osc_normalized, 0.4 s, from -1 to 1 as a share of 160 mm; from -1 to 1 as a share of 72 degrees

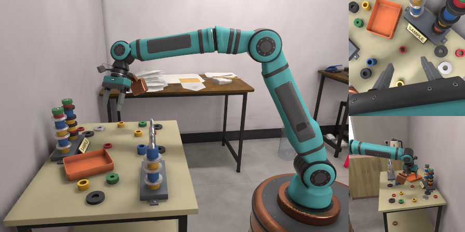R 928 -10 150, 21 38 -90, 87 -50 0, 66. Camera 669 1002 489, 1 -94 -35, -100 0 -1

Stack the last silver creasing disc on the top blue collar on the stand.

[0.319, -0.394, -0.247, 0.000, 0.000, 0.000, -0.20]
